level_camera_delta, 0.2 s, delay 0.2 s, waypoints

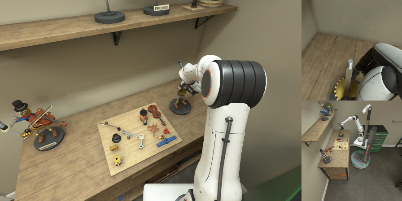R 236 634 743, -30 88 36, 92 17 34, 32, tips 20 28 176, 21 98 177, 9 64 89, -14 60 80, -31 60 72. Base. Head 0 45. Camera 803, 0 71 71, 100 0 0

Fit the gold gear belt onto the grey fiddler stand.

R500521499500500500485t504529493i504474493m500500500r500500500l501499500 B500500500 E501497
